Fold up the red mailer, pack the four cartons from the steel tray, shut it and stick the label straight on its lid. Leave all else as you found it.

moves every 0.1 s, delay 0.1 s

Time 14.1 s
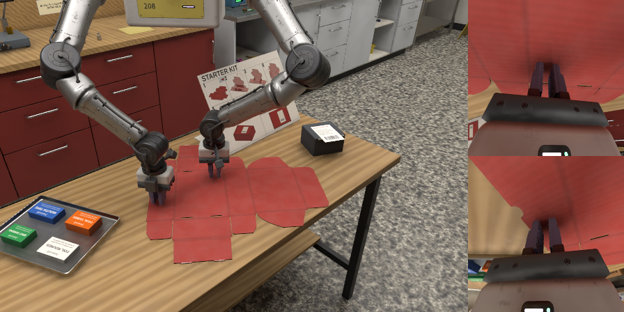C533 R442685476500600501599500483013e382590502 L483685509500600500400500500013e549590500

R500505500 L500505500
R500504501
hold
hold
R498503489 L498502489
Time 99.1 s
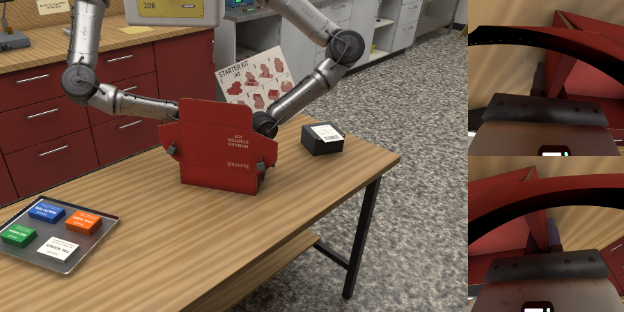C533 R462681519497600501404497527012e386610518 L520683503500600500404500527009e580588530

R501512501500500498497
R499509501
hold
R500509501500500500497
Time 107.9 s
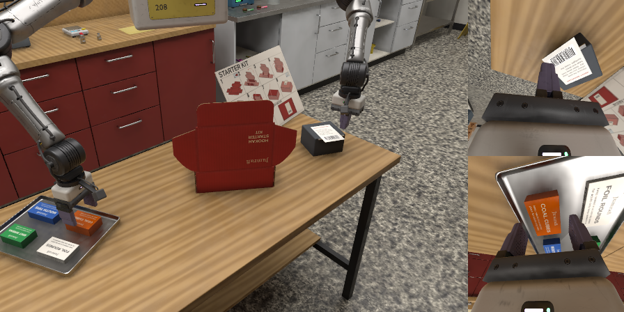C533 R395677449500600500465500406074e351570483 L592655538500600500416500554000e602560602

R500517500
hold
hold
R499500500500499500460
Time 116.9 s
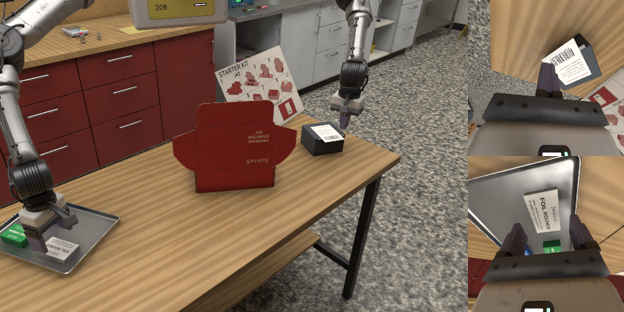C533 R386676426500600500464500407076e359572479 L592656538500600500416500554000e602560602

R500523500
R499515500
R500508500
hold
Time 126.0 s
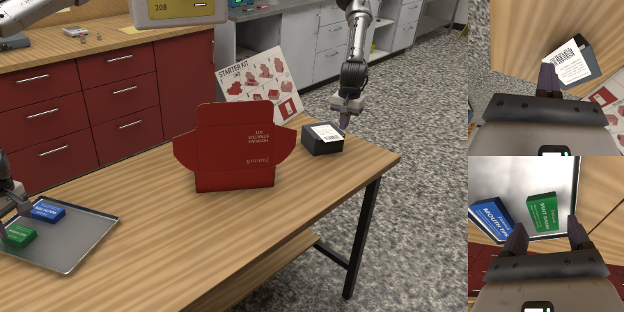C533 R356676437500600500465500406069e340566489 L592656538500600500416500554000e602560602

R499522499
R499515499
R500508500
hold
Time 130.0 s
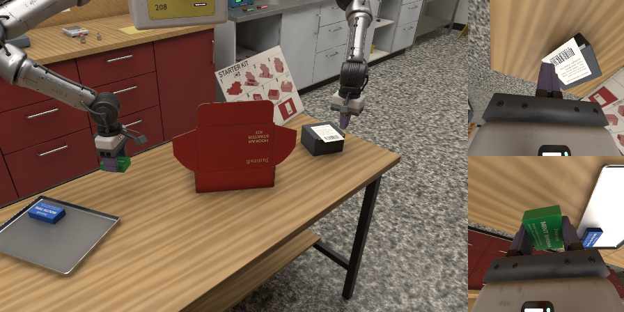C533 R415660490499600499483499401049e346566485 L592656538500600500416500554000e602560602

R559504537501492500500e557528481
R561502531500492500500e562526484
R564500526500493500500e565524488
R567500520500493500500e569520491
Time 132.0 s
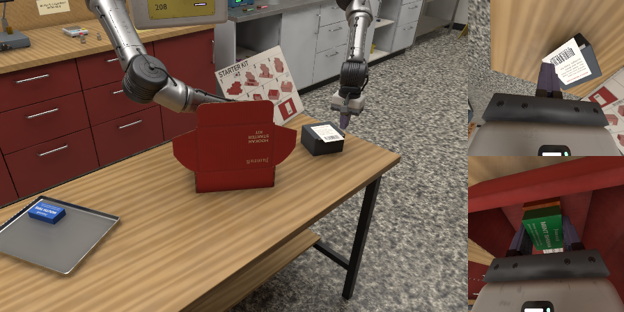C533 R510678513500600500514500401056e440596493 L592655538500600500416500554000e602560602

hold
hold
hold
hold
R501476499
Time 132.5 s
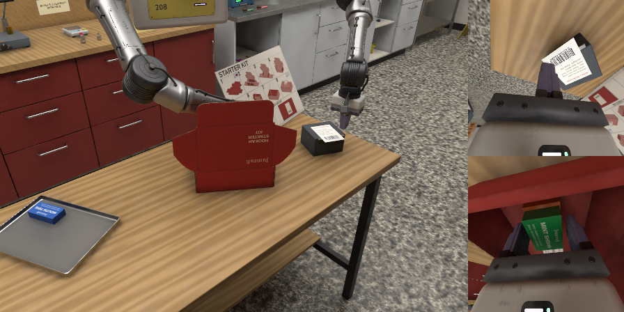C533 R510678513500600500514500401066e439596493 L592656538500600500416500554000e602560602

R498455499
R478454495
R452471493501501501500e458483468
R433485492501502501500e444487470
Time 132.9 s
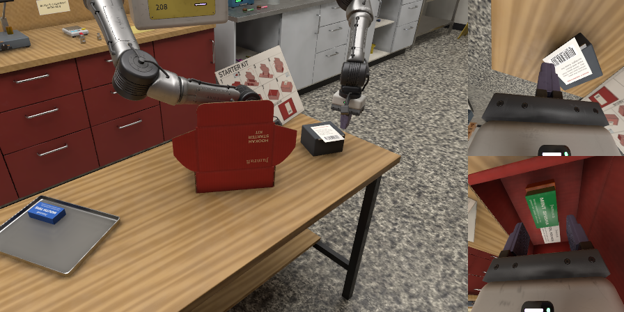C533 R505664512500600499513499401066e435590486 L592655538500600500416500554000e602560602

R429492492500503500500e438491476
R429497494500504500500e435494483
R428500495501505500500e434494488
R427502494501506501500
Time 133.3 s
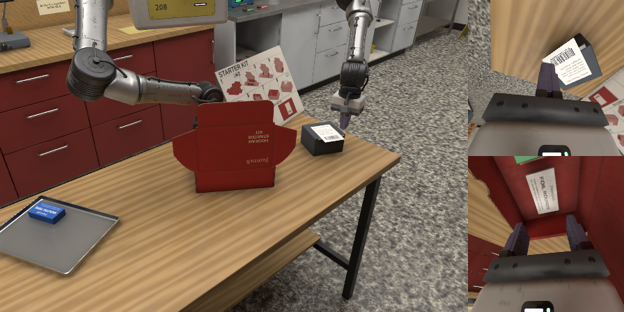C533 R476661509500600500509500400066e411586476 L592655538500600500416500554000e602560602

R428502491500507501500
R430502489500508501500
R432502486500508500500e432483507
R432502481500507500500e433478510
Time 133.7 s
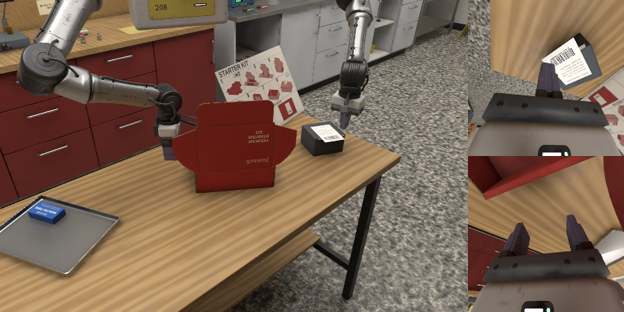C533 R447662506500600500498500400066e382582475 L592656538500600500416500554000e602560602

R434500476500507500500e435474514
R434499472500509500500e437473519
R435498468500510501500
R436498464500510501500
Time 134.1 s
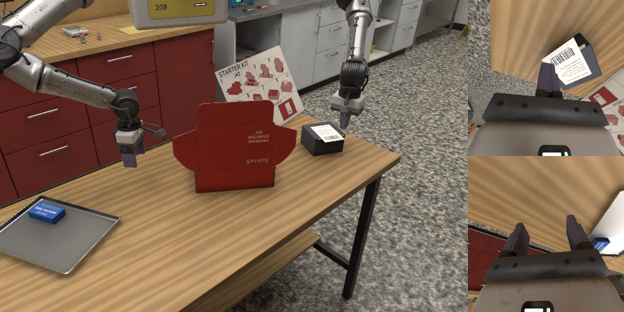C533 R420662496500600500487500401066e355572481 L592656538500600500416500554000e602560602

R438498462500510500500
R439499462500509500500
R440500462500508500500e471479522
R442502464500507500500e478482518
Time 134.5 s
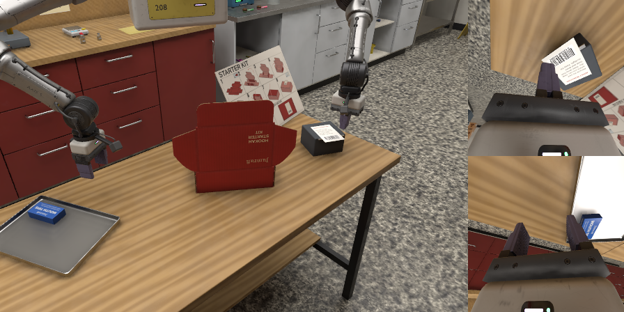C533 R394661481500600500474500404066e336562492 L592656538500600500416500554000e602560603

R444505465500506500500
R446510469500504500500
R450513471499503500500
R461512478499502501500
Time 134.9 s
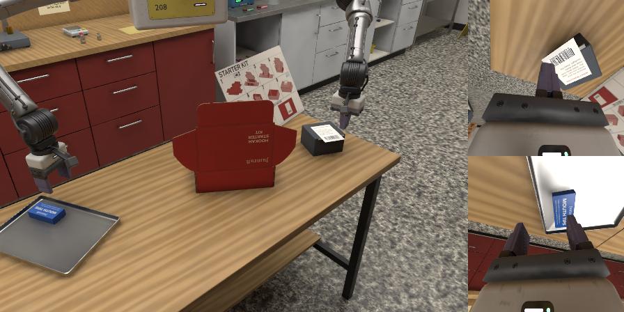C533 R371664467501600501467501406066e328556499 L592656538500600500416500554000e602560602

R475508486
R489504494
R497502498500500500500
R500500500
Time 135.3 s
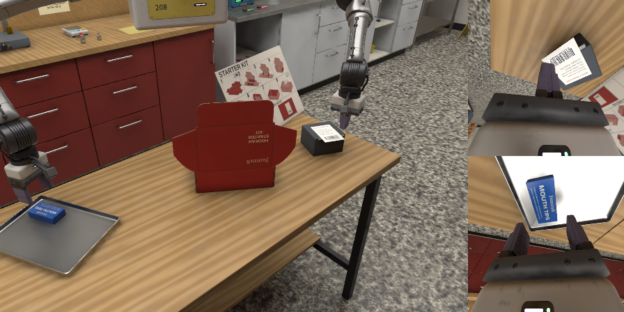C533 R362667462500600500465500406066e327557500 L592656538500600500416500554000e602560602

hold
R501503500
R506518497
R512534495e523520480
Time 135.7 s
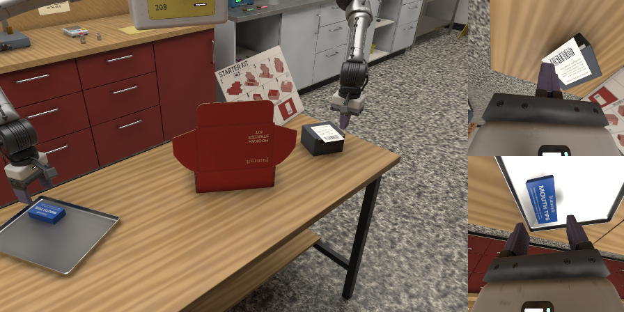C533 R362668462500600500465500406066e327557500 L592656538500600500416500554000e602560602

R511538497e525522480
R505531499
R499522501
R499515500
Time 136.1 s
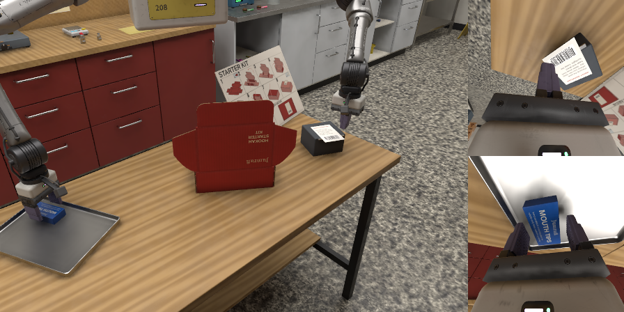C533 R365682461500600500465500406066e336565493 L592655538500600500416500554000e602560603

R500508499
hold
hold
R500500500500500500460
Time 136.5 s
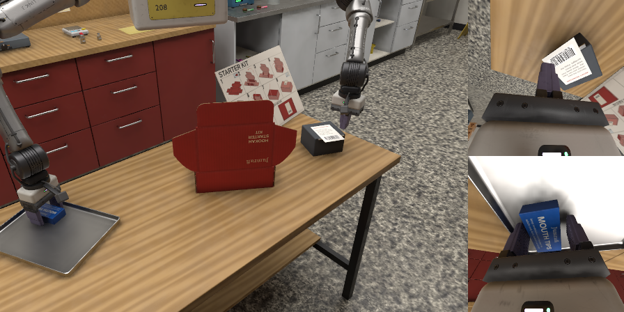C533 R365685461500600500465500406066e338568492 L592656538500600500416500554000e602560603

R500500500500500500460
R500500500500500500460
hold
R500500500500500500460
R500500500500500500460
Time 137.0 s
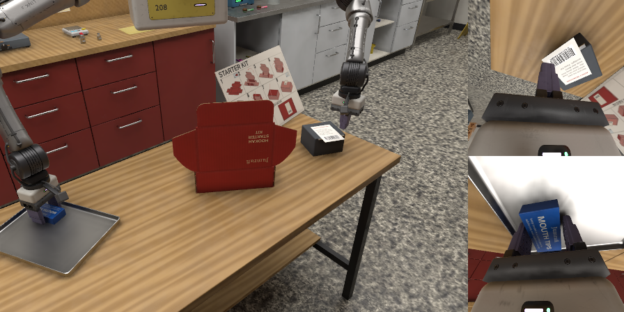C533 R365685461500600500465500406050e338568492 L592656538500600500416500554000e602560603

R500500500500500500490
R500500500500500500490
R500497500500500500490
R500483500e488493509
R500467500
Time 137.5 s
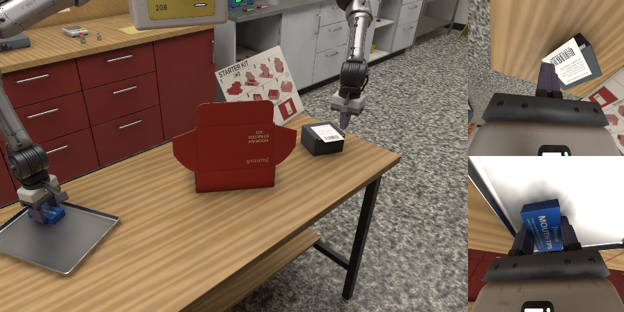C533 R365685461500600500465500406046e338568492 L592656538500600500416500554000e602560603

R499461500
R500465499
R501479500
hold
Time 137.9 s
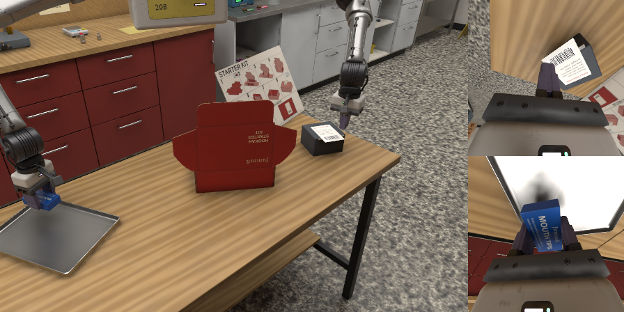C533 R365671460500600500465500406046e330560497 L592656538500600500416500554000e602560602

hold
hold
R520486512
R541474525500499500500
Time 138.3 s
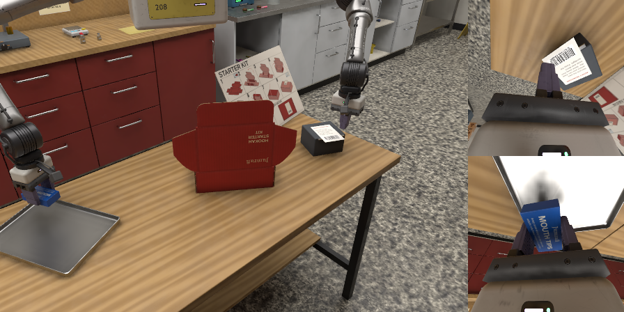C533 R365669461500600500465500406046e329559498 L592656538500600500416500554000e602560602

R555474534500498500500
R558484537500496500500e510503489
R559493539501494500500e519510482
R560497540501492500500e525517479
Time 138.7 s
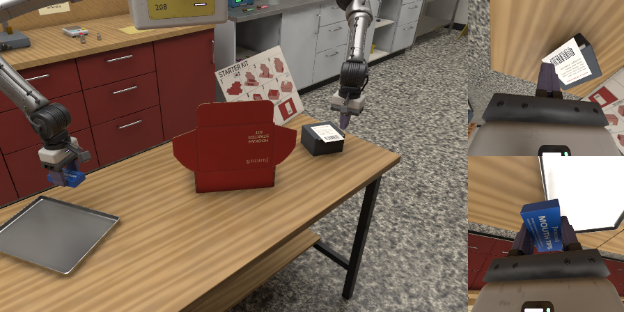C533 R384660473500600500468500405046e330558497 L592656538500600500416500554000e602560602

R560502541501491500500e532522476
R561504540500490499500e539526475
R561505538500489499500e546528475
R563505536500489500500
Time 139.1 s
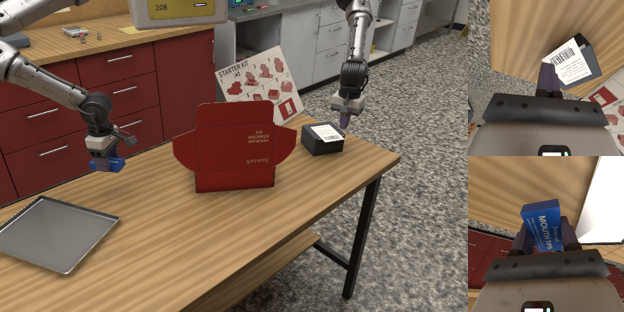C533 R409660489500600500480500402046e342567488 L592656538500600500416500554000e602560602

R563504533500489500500
R564503529500490500500
R567501522500490499500e568523484
R570500515500490499500e572517487
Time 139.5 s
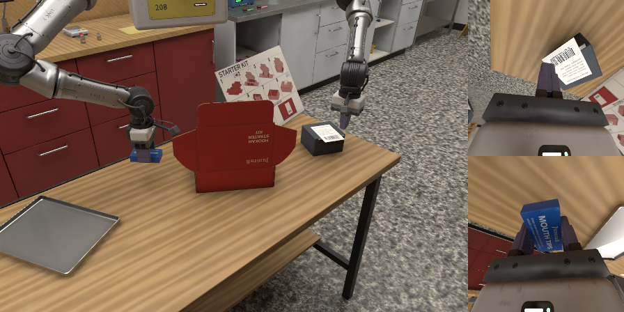C533 R435662502500600500495500400046e366579479 L592656538500600500416500554000e602560602

R571499509500491500500e571513492
R569500507501492500500e569511498
R567501508500493500500e565509502
R562502508500495499500e560508507
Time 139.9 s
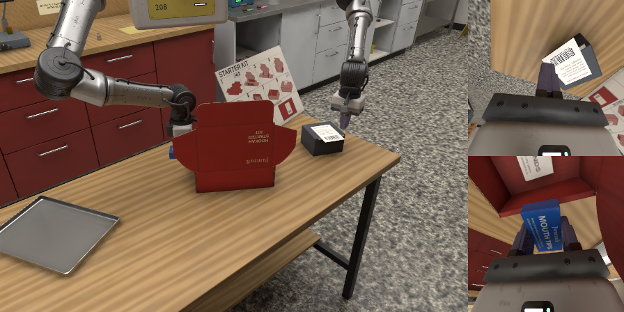C533 R464662507500600500508500400046e395586475 L592656538500600500416500554000e602560602

R550511507500497499500
R535524505
R516538503
R502544501
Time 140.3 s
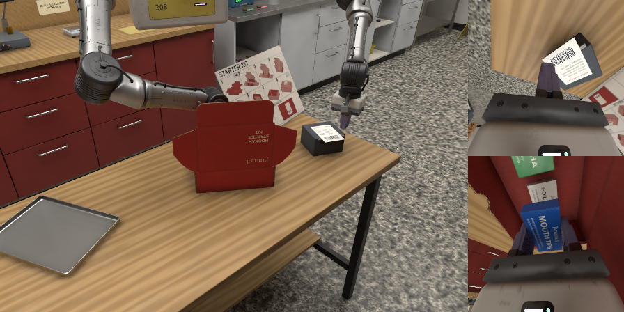C533 R485667510500600500513500401046e415590479 L592655538500600500416500554000e602560602

R496537499
R497523499499500500518
R499510499
R499503499500500500500
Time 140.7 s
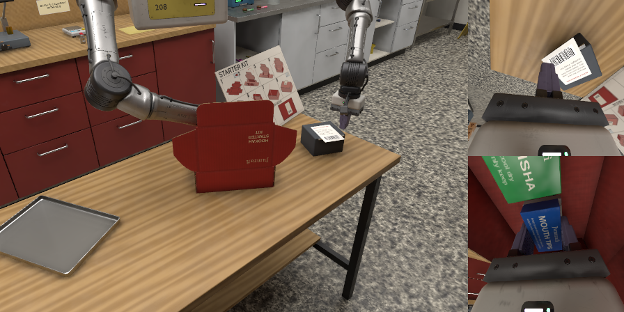C533 R486681510500600500513500401046e417598485 L592656538500600500416500554000e602560602

hold
hold
R500500500
hold
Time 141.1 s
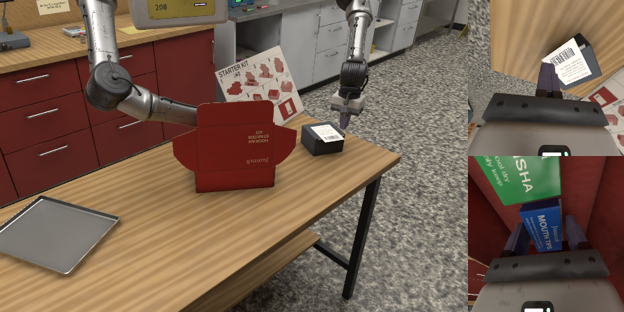C533 R485682510500600500513500401064e417598485 L592656538500600500416500554000e602560602

hold
R502477500 L483480495497511504514
R502453500e497476482 L466460491493523507528
R492441498500500499500e487469476 L457448487491529509500
R475444498500500498500e472469475 L458450488491528509534
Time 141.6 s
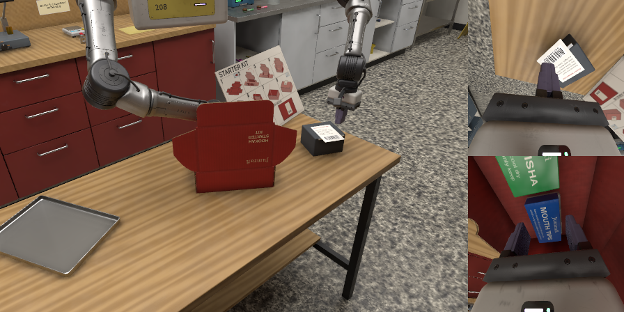C533 R486673510500600500513500401064e416594482 L585648537495600496425499566000e603557605

R453446499501500496500 L466462492493522507500
R441448498501500495500 L478476495496514505500
R443456498501500494500 L489489497498507503500
R456468499501500495500
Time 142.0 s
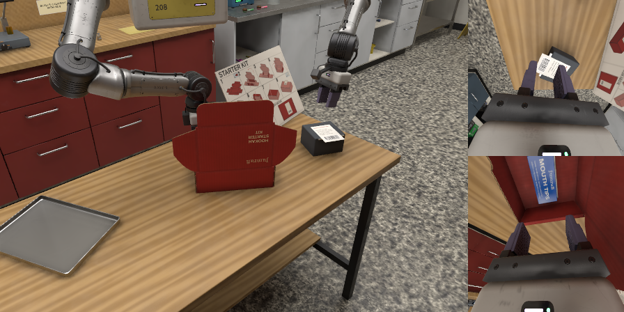C533 R470650509506600500513500401064e398581473 L572632533483598490449500586034e603552608

R475482501
R491493500
hold
hold
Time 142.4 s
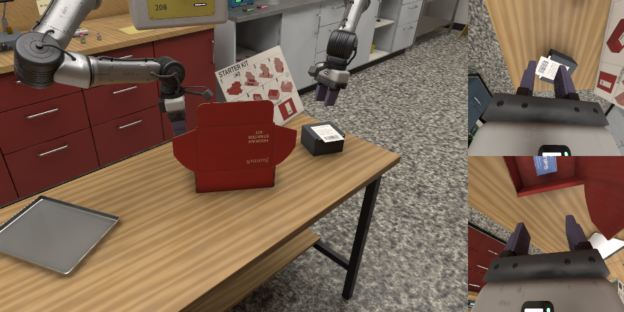C533 R458641509510599501513500401064e383575472 L571631533482598489451500587034e603551608

hold
hold
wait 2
L500499499
hold
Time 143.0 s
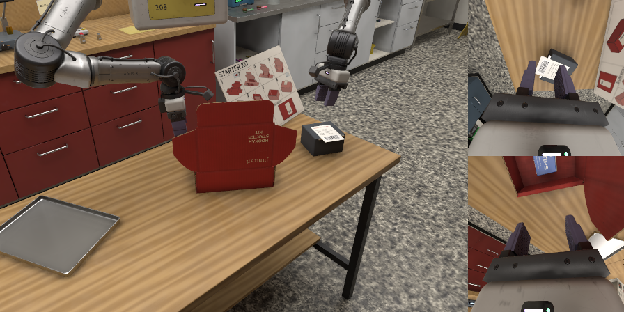C533 R458641509510599501513500401064e383575472 L571631533482598489451500587034e603551608

hold
hold
R500499500
R500495500e500494500 L500496500e500495500
R500487500e499486500 L500487500e500487500
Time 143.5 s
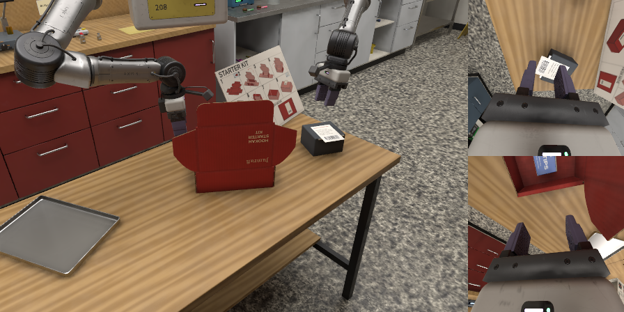C533 R458641509510600501513500401064e383575472 L571631532482598489451500587034e603552608

R500479500e499478500 L500479500e500478500
R500474500e499474499 L500474500e500475500
R500472500e499473499 L500472500e500474501
R500474500e499474499 L500474500e500475500
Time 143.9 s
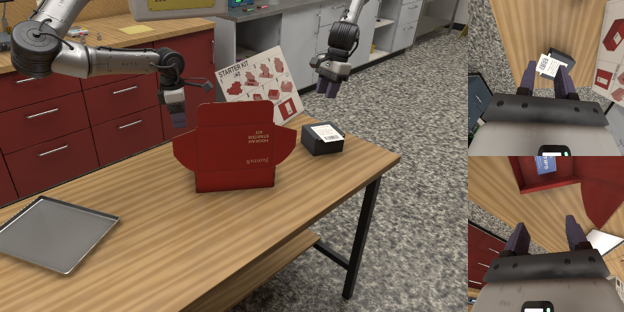C533 R458634509510599501513500401064e383568472 L571623532482598489451500587034e603544608

R500478500e500477500 L500479500e500477499
R500486500e500483501 L500486500e500483498
Re500493500
hold
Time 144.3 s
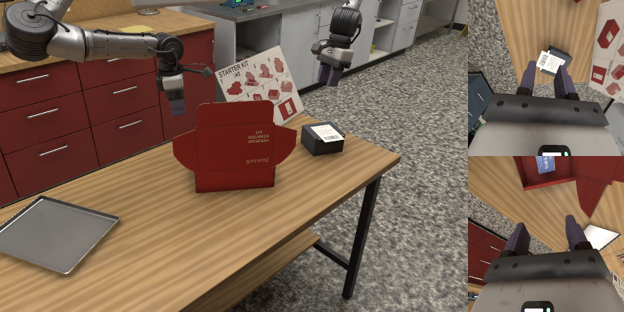C533 R458624509510599501513500401064e383558472 L571614532482598489451500587034e603535608

hold
hold
hold
B500500497
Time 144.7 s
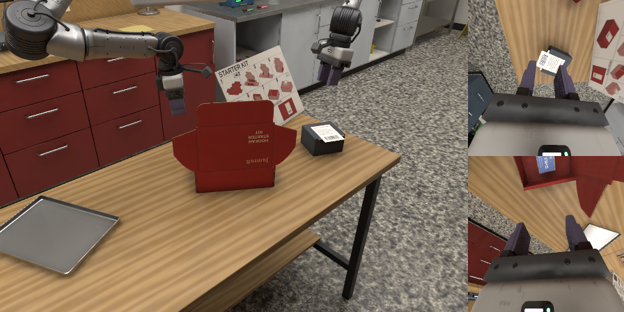C533 R458624509510599501513500401064e384558472 L571614532482598489451500587034e603535608

B499502487
B498505471
B496508454
B495510440
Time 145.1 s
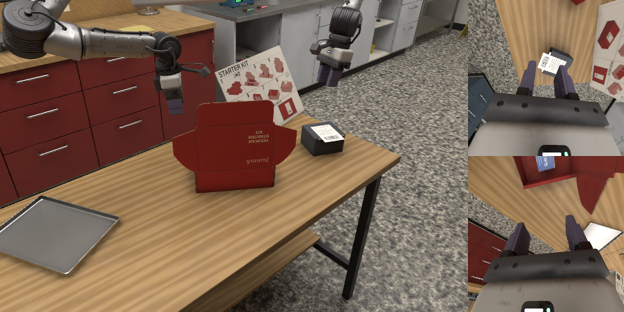C533 R456624510510599501510500400064e380558475 L570614529481598490454500589034e605535603

B494512432
B493512429
B493511431
B493510438
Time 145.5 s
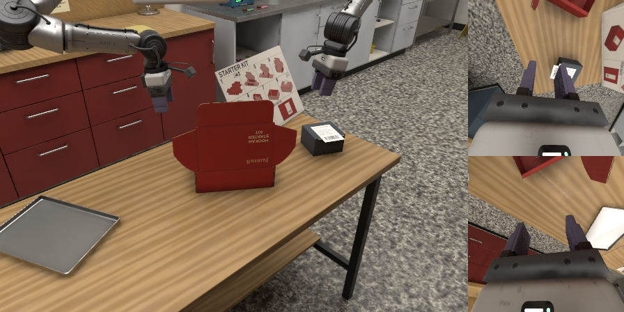C533 R446624513510599499491500400064e365558493 L561614511480598494471500596034e609535578

B494508449
B496505465
B498502483
hold
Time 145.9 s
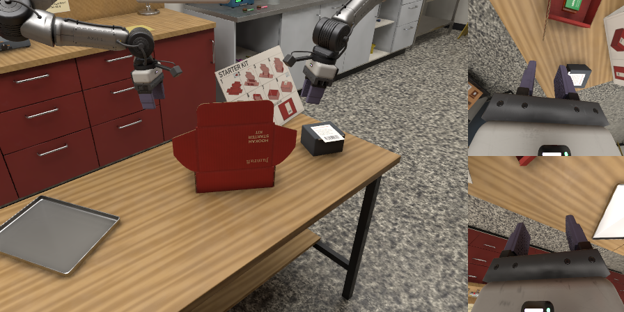C533 R438624519510599498476500403064e355558511 L552614500479598497486500599034e609535558

hold
hold
hold
L500500500
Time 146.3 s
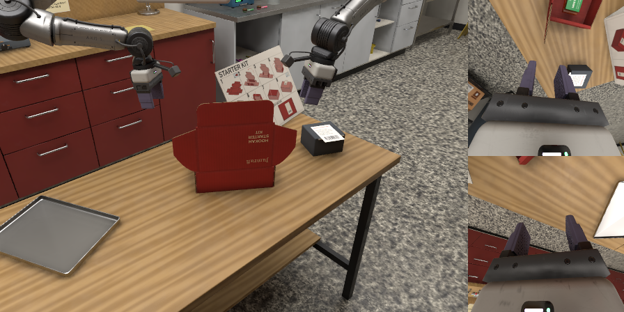C533 R437624519510599497476500403064e354558512 L551614499479598497486500599034e609535557

hold
hold
R511503484500495498493 L495508499
R522507468500489497485 L490517498
R530508456500485496500 L486522496500501500500
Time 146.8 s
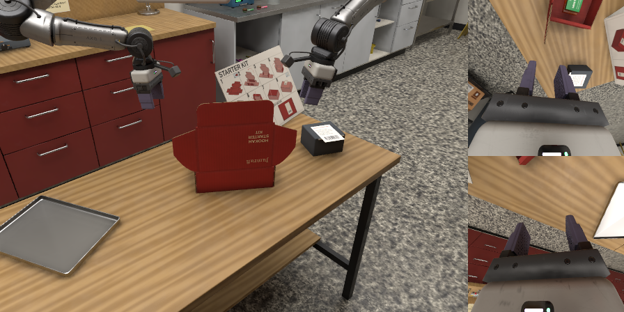C533 R439625517511599498478500402064e355558511 L550615499479598497486500599034e608535557

R531508455500484495478 L485522496
R531509455499484495500 L485524497
R530510457499485495483 L486524496500501500500
R527512463499489496500 L487524496
